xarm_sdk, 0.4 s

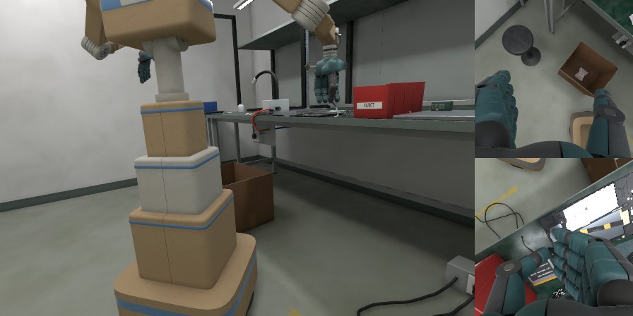R 442 -583 850, 1 1 -100, 97 26 1, 6, tips 0 -21 179, 43 11 183, 14 11 183, -14 11 183, -43 11 183. L 607 463 1063, 44 0 -90, -1 -100 0, 156, tips 0 97 180, 43 -93 183, 14 -93 183, -14 -93 183, -43 -93 183. Camera -862 -531 858, 93 31 -22, 30 -95 -7
right.set_servo_cartesian([442.1, -583.0, 849.5, 179.2, -0.2, 104.9])
right.set_gripper_position(34)
right.move_thumb(0.0, -21.2, 179.2)
right.move_index(42.7, 10.9, 182.9)
right.move_middle(14.2, 10.9, 182.9)
right.move_ring(-14.2, 11.0, 182.9)
right.move_little(-42.7, 10.9, 182.9)
left.set_servo_cartesian([607.0, 463.4, 1063.3, -179.9, -26.0, -0.4])
left.set_gripper_position(850)
left.move_thumb(0.0, 96.6, 180.2)
left.move_index(42.7, -93.3, 183.5)
left.move_middle(14.2, -93.3, 183.5)
left.move_ring(-14.2, -93.3, 183.5)
left.move_little(-42.7, -93.3, 183.5)

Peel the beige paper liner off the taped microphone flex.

right.set_servo_cartesian([448.7, -588.7, 852.5, 179.4, -0.3, 88.2])
right.set_gripper_position(0)
right.move_thumb(0.0, -17.1, 177.6)
right.move_index(42.7, 9.4, 182.9)
right.move_middle(14.2, 9.4, 182.9)
right.move_ring(-14.2, 9.4, 182.9)
right.move_little(-42.7, 9.4, 182.9)
left.set_servo_cartesian([606.8, 463.5, 1063.3, -180.0, -25.9, -0.4])
left.move_index(42.7, -93.4, 183.4)
left.move_middle(14.2, -93.4, 183.4)
left.move_ring(-14.2, -93.4, 183.4)
left.move_little(-42.7, -93.4, 183.4)
